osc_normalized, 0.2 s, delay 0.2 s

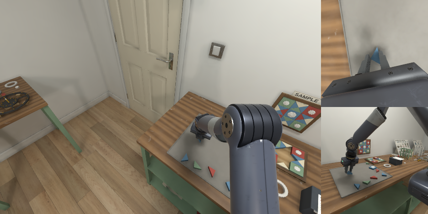R 532 344 52, 34 7 -94, 20 -98 0, 27. Base. Camera 4 208 771, 55 46 -70, 65 -76 0

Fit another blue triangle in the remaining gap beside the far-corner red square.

[0.164, -0.249, 0.005, 0.000, 0.002, -0.032, 0.59, 0.000, 0.000, 0.000]
